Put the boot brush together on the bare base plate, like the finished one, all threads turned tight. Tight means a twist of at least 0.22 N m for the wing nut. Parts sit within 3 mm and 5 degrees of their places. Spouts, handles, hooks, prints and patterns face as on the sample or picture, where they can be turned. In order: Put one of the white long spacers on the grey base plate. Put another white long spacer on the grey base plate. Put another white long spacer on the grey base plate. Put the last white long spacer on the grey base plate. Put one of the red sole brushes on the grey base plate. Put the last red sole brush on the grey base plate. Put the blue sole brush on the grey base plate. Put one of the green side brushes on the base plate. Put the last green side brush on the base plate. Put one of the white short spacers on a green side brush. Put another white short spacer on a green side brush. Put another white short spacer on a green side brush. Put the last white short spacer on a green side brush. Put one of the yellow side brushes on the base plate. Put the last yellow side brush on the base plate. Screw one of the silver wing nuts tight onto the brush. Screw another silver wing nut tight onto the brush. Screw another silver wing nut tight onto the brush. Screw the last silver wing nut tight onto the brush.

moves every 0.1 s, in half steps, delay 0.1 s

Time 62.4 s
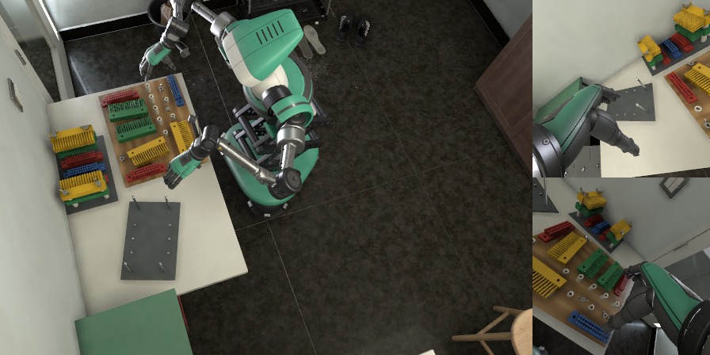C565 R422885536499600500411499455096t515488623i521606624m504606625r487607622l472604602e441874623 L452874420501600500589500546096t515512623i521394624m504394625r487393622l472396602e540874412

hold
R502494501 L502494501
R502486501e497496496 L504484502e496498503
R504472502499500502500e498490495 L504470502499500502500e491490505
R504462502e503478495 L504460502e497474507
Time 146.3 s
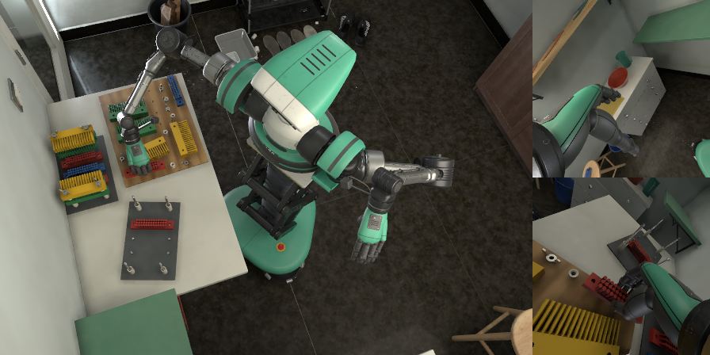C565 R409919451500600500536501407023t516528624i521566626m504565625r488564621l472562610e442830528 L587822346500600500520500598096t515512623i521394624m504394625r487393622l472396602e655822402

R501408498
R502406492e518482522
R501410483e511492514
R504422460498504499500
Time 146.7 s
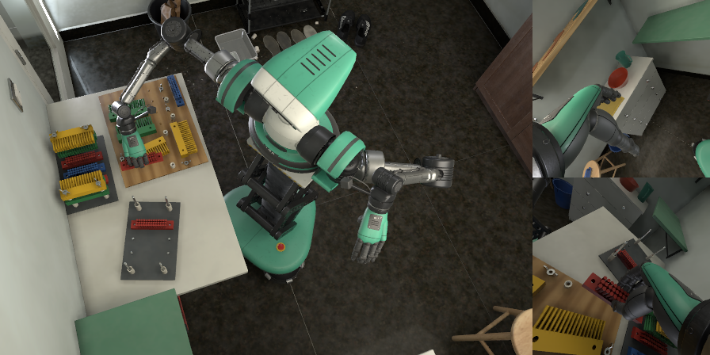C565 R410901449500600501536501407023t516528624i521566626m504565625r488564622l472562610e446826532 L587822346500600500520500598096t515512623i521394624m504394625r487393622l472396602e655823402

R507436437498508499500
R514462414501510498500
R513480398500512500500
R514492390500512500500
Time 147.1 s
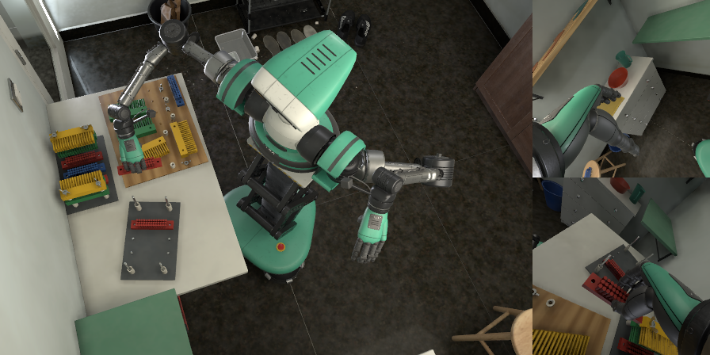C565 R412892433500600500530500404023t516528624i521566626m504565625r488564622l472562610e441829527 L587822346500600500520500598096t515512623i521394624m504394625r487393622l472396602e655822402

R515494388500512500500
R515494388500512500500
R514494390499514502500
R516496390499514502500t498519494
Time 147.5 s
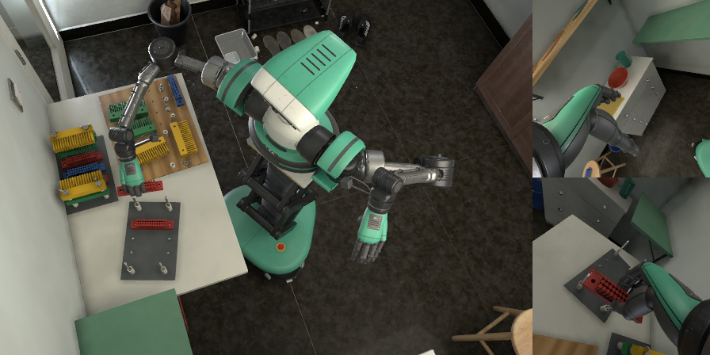C565 R414891411500600501521501402023t516528624i521566626m504565625r488564622l472562610e433836512 L587822346500600500520500598096t515512623i521394624m504394625r487393622l472396602e655822402

R516496390497512501500
R514496390497512501500e478516410
R514498390499512502500e483510406
R516502390499512502500
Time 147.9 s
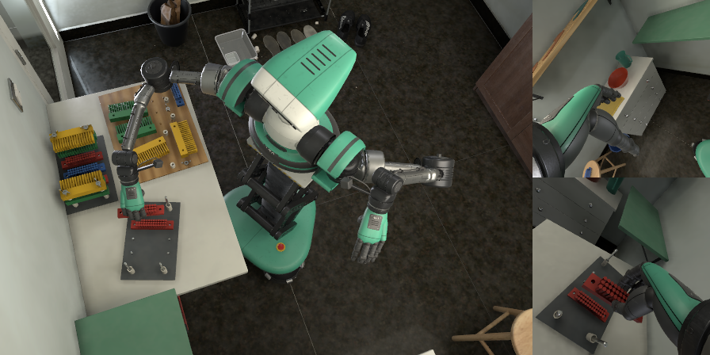C565 R417890388500600500512500401023t515528624i521566626m504565626r488565622l472562610e428840493 L587822346500600500520500598096t515512623i521394624m504394625r487393622l472396602e655822402

R515512397500512500500
R511534415500512500500
R507556437499508502500
R504578464
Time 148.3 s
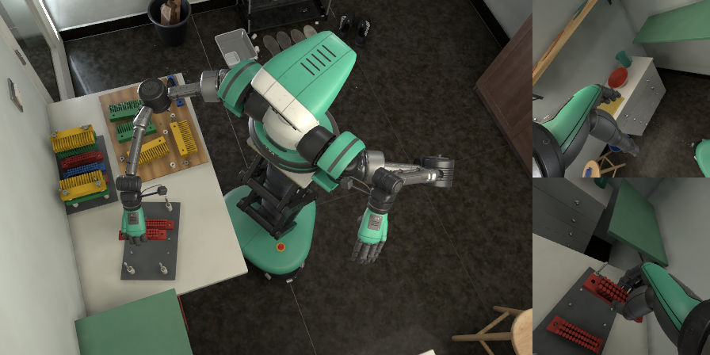C565 R419896370500600501505501400023t515528624i521566626m504565626r488565622l472562610e428845476 L587822346500600500520500598096t515512623i521394624m504394625r487393622l472396602e655823402

R502590486499502502500
R501594498
R500592500e511530490
R499578502e511524492
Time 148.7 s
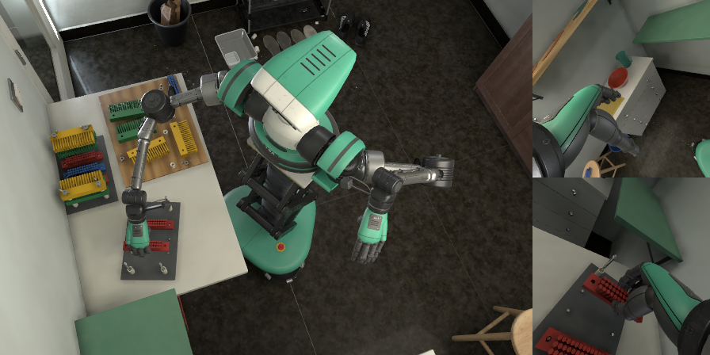C565 R420914367500600501504501400023t515528624i521566626m504565626r488565622l472562610e430852472 L587822346500600500520500598096t515512623i521394624m504394625r487393622l472396602e655823402

R499560502e510520494
R499538502e506514496
R502524501
hold
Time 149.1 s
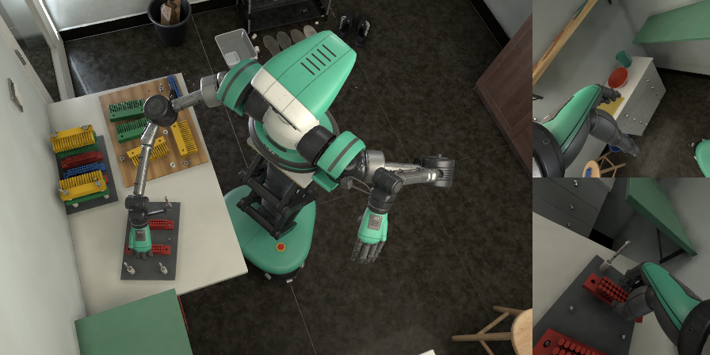C565 R419924367500600501504501400023t515528624i521566626m504565626r488565622l472562610e432855471 L587822346500600500520500598096t515512623i521394624m504394625r487393622l472396602e655822402

R500502500
hold
hold
R502506501497500501500
R503514499495498502500
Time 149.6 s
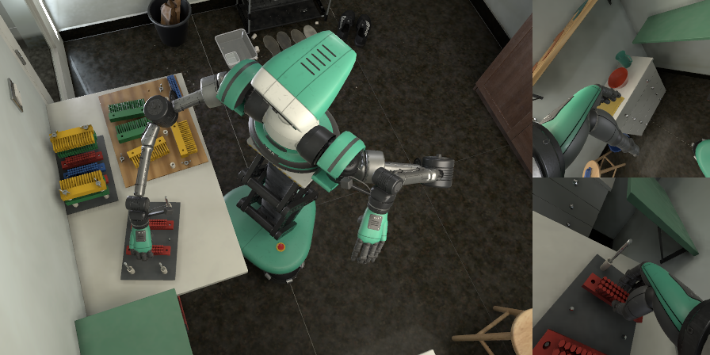C565 R419924367499600500504500400023t515528624i521566626m504565626r488565622l472562610e432855471 L587822346500600500520500598096t515512623i521394624m504394625r487393622l472396602e655822402

R503518499
R501516498
R500514500499500502500
R500514500
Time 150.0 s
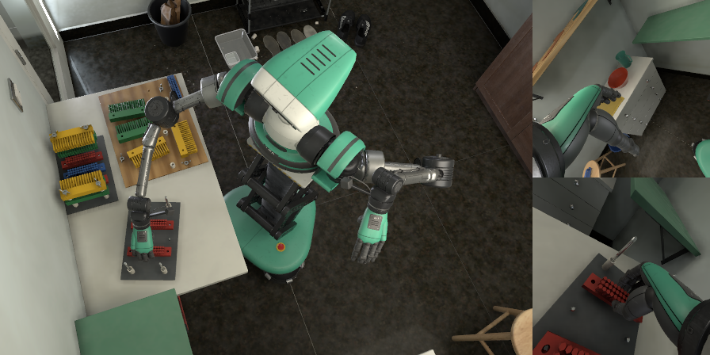C565 R420928367499600498505498400023t515528624i521566626m504565626r488565622l472562610e433857471 L587822346500600500520500598096t515512623i521394624m504394625r487393622l472396602e655822402

hold
R499504502t498518495m501495498
hold
hold
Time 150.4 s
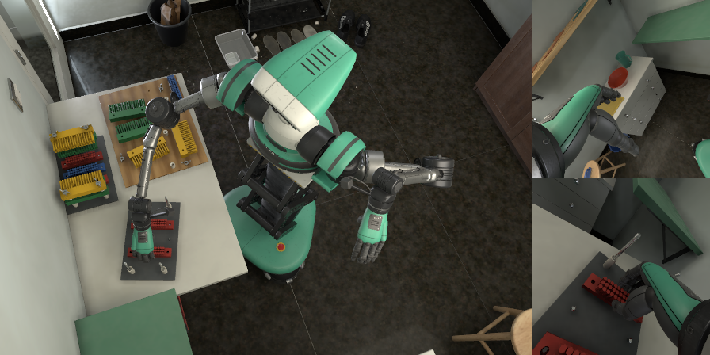C565 R420929367498600498505498400023t515527624i521565626m504565625r488565622l472562610e433858470 L587822346500600500520500598096t515512623i521394624m504394625r487393622l472396602e655822402

R500502500
R500506500
R500508500
R500508500
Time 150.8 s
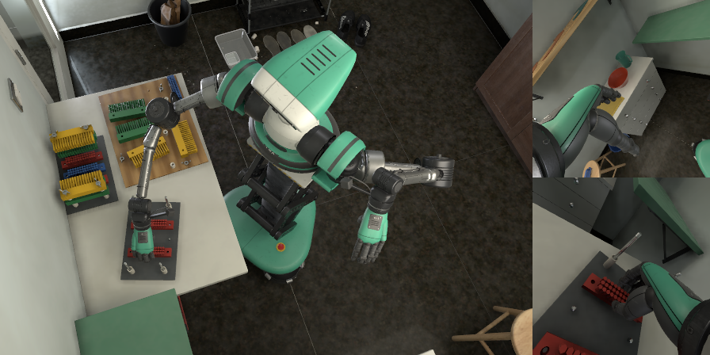C565 R420930367498600498505498400023t515527624i521565626m505565625r488565622l472562610e433858470 L587822346500600500520500598096t515512623i521394624m504394625r487393622l472396602e655822402

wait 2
Rt499510498i500494499m500498499r500498499
Rt501500500i500499500m500499500r500499500
Rt500499500i500501500m500501500r500501500l500501500
R499504502t500499500i500502500m500502500r500502500l500502500
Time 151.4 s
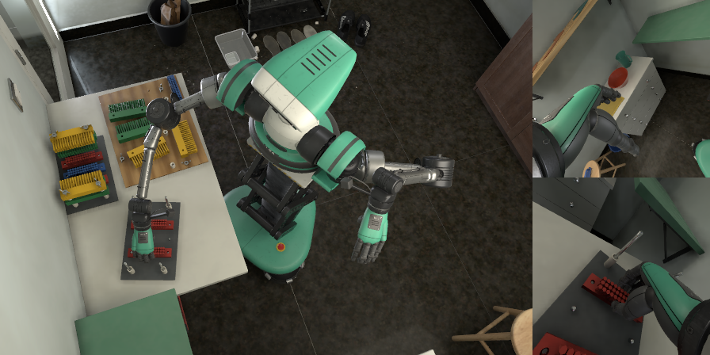C565 R420931367498600498505498400026t515525625i521566626m504566625r488565622l472562610e433858470 L587822346500600500520500598096t515512623i521394624m504394625r487393622l472396602e655822402

Rt499498500i500502500m500503500r500503500l500503500
Rt500497500i500502500m500503500r500503500l500504500
Rt500494500i500507499m500506500r500508500l500510500
Ri500506499l501511500
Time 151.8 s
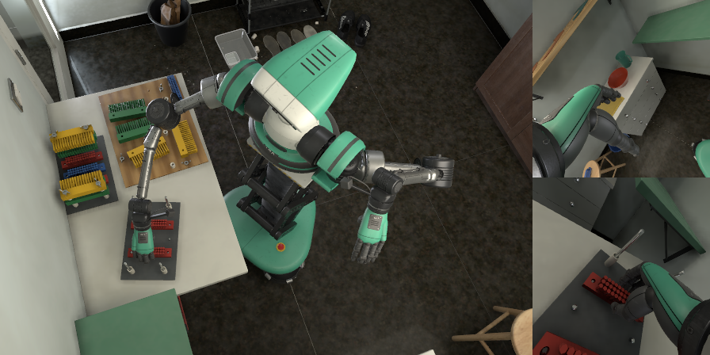C565 R420931367498600498505498400033t515522624i521570626m504570625r488570622l472568610e433858470 L587822346500600500520500598096t515512623i521394624m504394625r487393622l472396602e655822402

Rt500497500
Ri500501500r500501500
R501490498
R500474500
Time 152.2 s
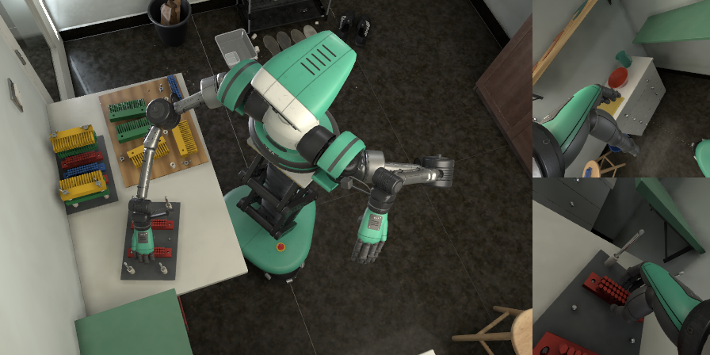C565 R420931367498600498505498400039t515519624i521574625m504574625r488574622l473576610e433858470 L587822346500600500520500598096t515512623i521394624m504394625r487393622l472396602e655822402

R500450500
R499430502
R500416500
R500410500e485460513
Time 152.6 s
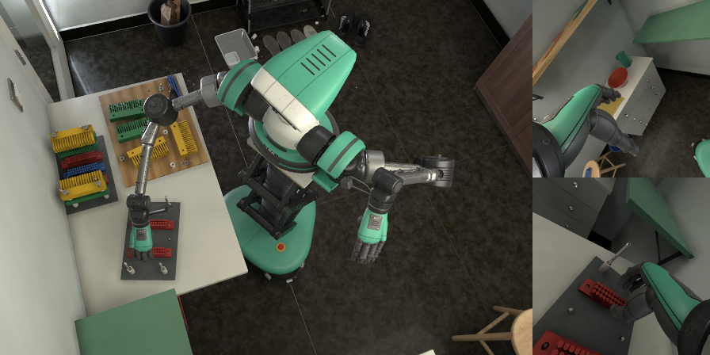C565 R420918367498600498505498400040t515519624i521574625m504574625r488574622l473576610e431853473 L587822346500600500520500598096t515512623i521394624m504394625r487393622l472396602e655822402

R500408500e486460511
R500408500e489462510
R500412500
R498412499
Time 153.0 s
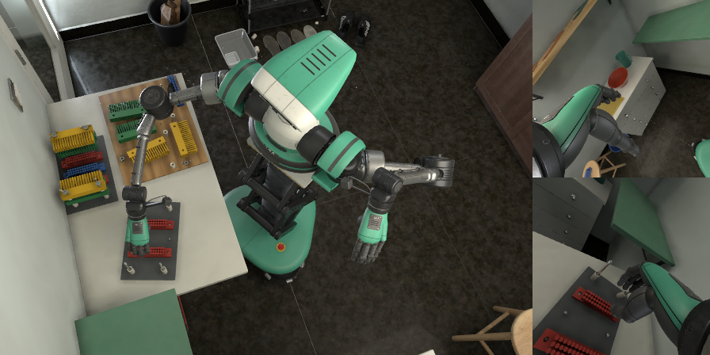C565 R420899367498600498505498400040t515519624i521574625m504574625r488574622l473576610e429846475 L587822346500600500520500598096t515512623i521394624m504394625r487393622l472396602e655822402

R500426500
R500442500
R500464500
hold
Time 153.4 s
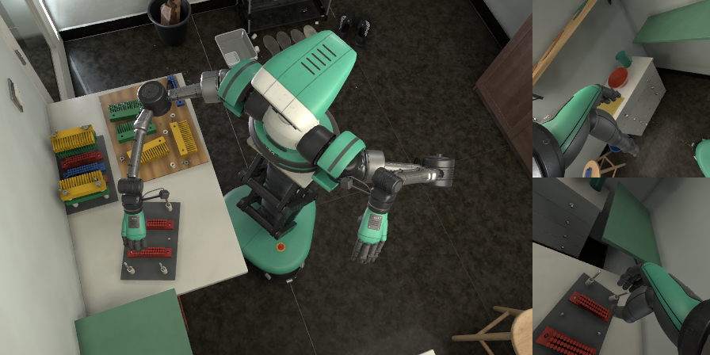C565 R420887367498600498505498400040t515519624i521574625m504574625r488574622l473576610e428842475 L587822346500600500520500598096t515512623i521394624m504394625r487393622l472396602e655822402

R500496500
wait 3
R503498499498500499500
R509496495499498497500
R514494493497498496500
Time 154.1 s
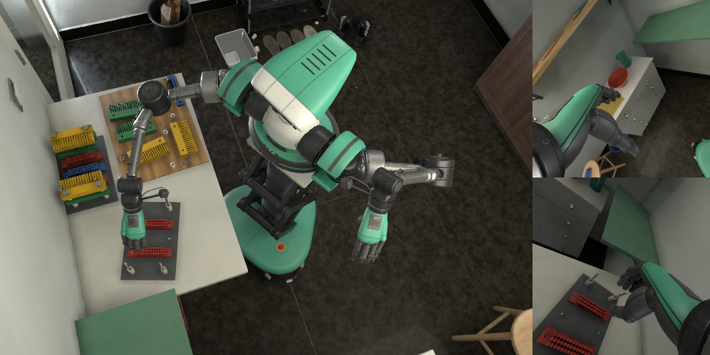C565 R420886367498600497505497400040t515519624i521574625m504574625r488574622l473576610e428842475 L587822346500600500520500598096t515512623i521394624m504394625r487393622l472396602e655822402

R520492490495496496500e504514497
R527490490494494493500e504522495
R532486489493494492500e506528496
R533482487491494491500e506528496
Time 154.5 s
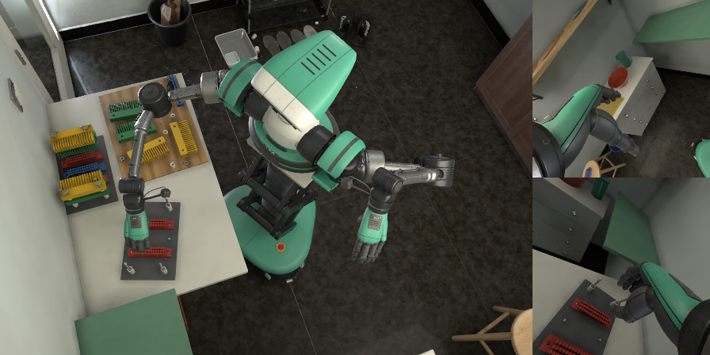C565 R425884365502600494508494401040t515519624i521574625m504574625r488574622l473576610e428846474 L587822346500600500520500598096t515512623i521394624m504394625r487393622l472396602e655822402

R535480486490494489500e509530495
R535478488488494488500e511536494
R533474491488494488500e514540498
R529472496486494487500e516544499
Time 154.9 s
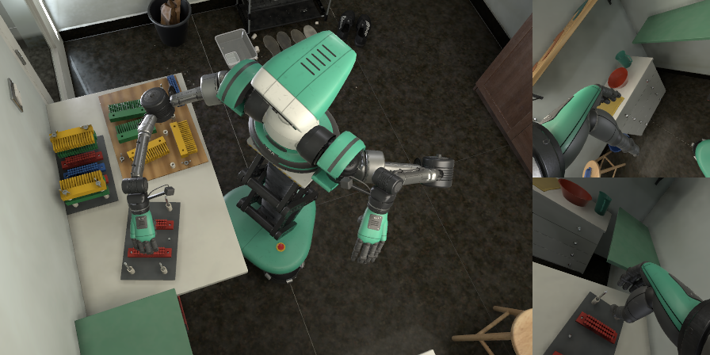C565 R432880362510599487512486402040t515519624i521574625m504574625r488574622l473576610e431853473 L587822346500600500520500598096t515512623i521394624m504394625r487393622l472396602e655822402

R525468499485496484500e520548500
R518468504484498483500e522552504
R508470511484500483500e525554507
R496472518482502483500e528556511
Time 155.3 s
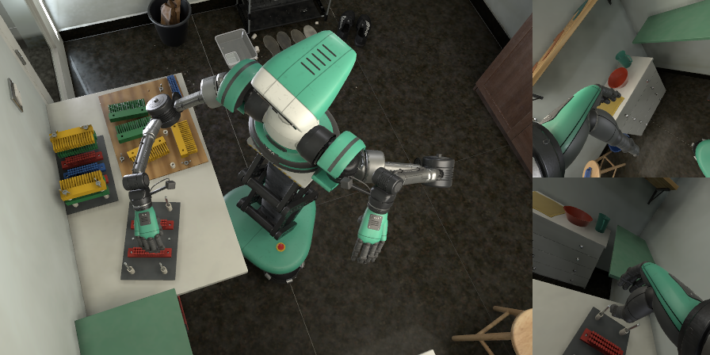C565 R437873362521595477512474404040t515519624i521574625m504574625r488574622l473576610e435863474 L587822346500600500520500598096t515512623i521394624m504394625r487393622l472396602e655822402

R485474526482506483500e533558514
R471480537483508481500e538558518
R460488547484512482500e543558522
R450496560485516484500e546558528
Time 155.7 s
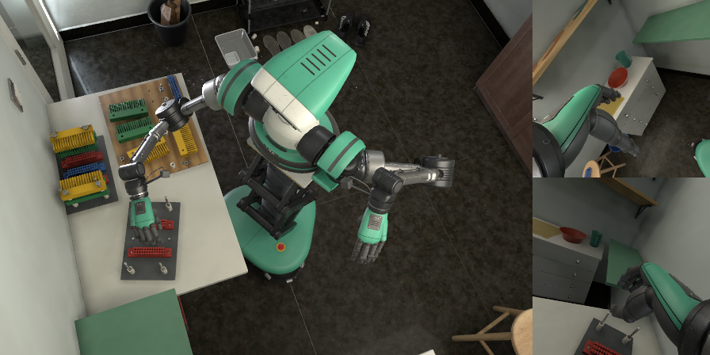C565 R434868367531588463504460408040t515519624i521574625m504574625r488574622l473576610e443875478 L587822346500600500520500598096t515512623i521394624m504394625r487393622l472396602e655822402

R441506574487520485500e551556533
R432516587490522484500e555554539
R427528603492526485500e559550543
R427540618495530487500e564546548
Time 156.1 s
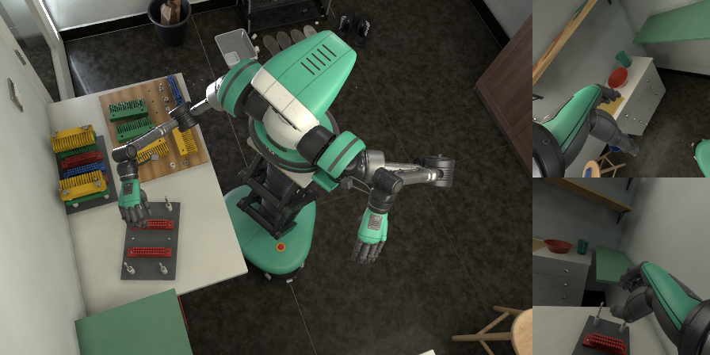C565 R422870383534580451486452413040t515519624i521574625m504574625r488574622l473576610e454886486 L587822346500600500520500598096t515512623i521394624m504394625r487393622l472396602e655822402

R428550634499532488500e567540551
R435556648502534490500e569534555
R443562663506536492500e572528558
R453564675510536494500e574522559
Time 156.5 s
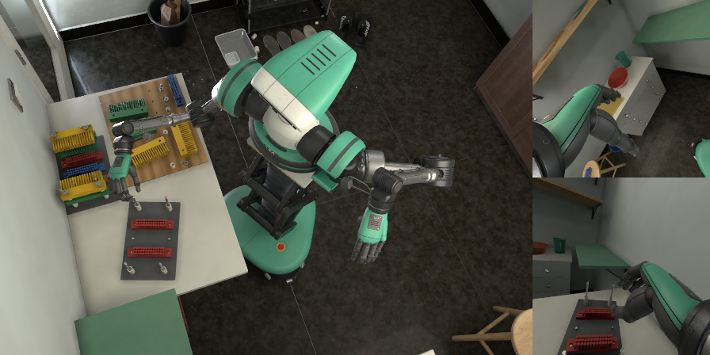C565 R407880411527577442462453420040t515519624i521574625m504574625r488574622l473576610e469894497 L587822346500600500520500598096t515512623i521394624m504394625r487393622l472396602e655822402

R465562682513536495500e574514559
R479558689518536495500e573506561
R495550694522536495500e575498562
R507542696524536496500e574492559
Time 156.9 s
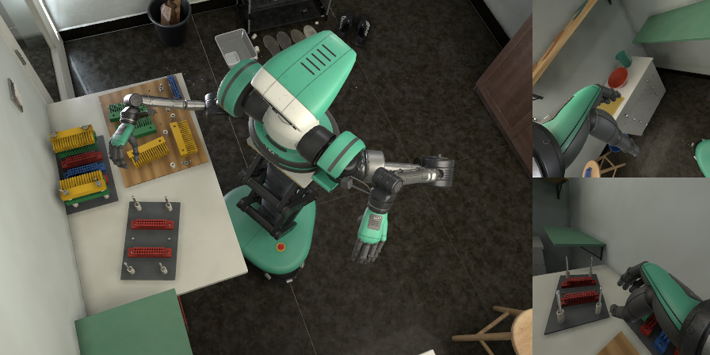C565 R401893449515581444440462429040t515519624i521574625m504574625r488574622l473576610e485895509 L587822346500600500520500598096t515512623i521394624m504394625r487393622l472396602e655822402

R519532695528534498500e571486556
R530522689529532498500
R539508680529530498500
R547498668530528497500
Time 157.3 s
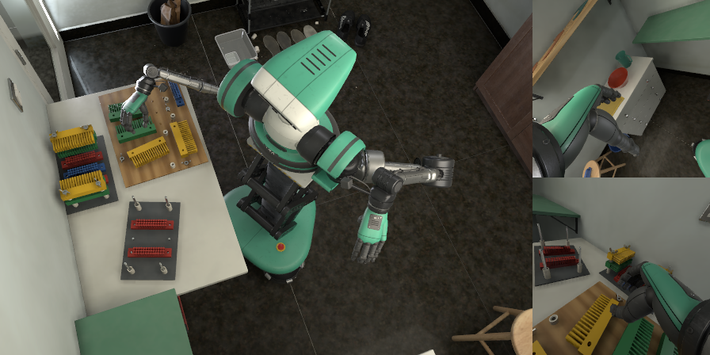C565 R405899489504590457424475441040t515519624i521574625m504574625r488574622l473576610e500892520 L587822346500600500520500598096t515512623i521394624m504394625r487393622l472396602e655822402

R553488655530524497500
R555480641530522497500
R556474626528520498500
R554470611526518497500
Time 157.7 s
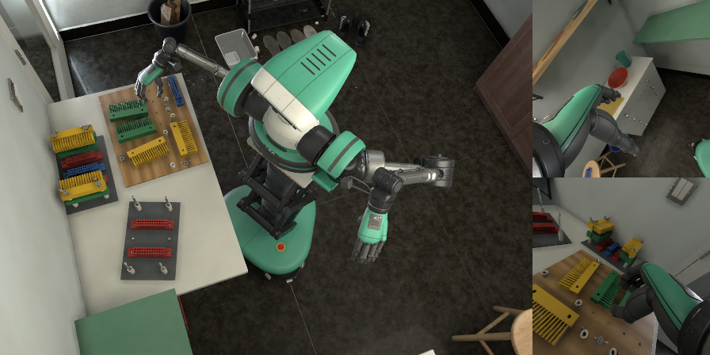C565 R416897521499597477413488452040t515519624i521574625m504574625r488574622l473576610e511886527 L587822346500600500520500598096t515512623i521394624m504394625r487393622l472396602e655822402

R548468595523516498500
R542466580521514497500
R538470564519510498500
R532474550514508498500
